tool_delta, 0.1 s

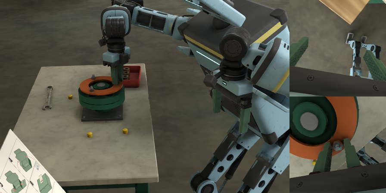R -117 681 1543, 0 100 0, 56 0 83, 25. L 216 567 1021, 0 100 0, -43 0 90, 110. Base. Camera 817, -1 44 90, 100 2 0

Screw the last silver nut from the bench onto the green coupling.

R500500500499500446500 L500500500
